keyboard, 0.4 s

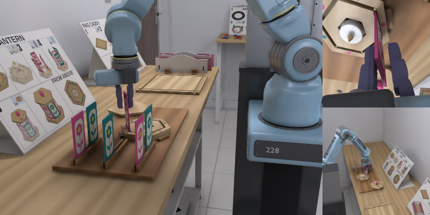R -92 253 800, -1 100 1, -96 0 -27, 15. Camera 356, -1 32 95, 100 3 0

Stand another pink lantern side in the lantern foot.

> r48 s2 z3
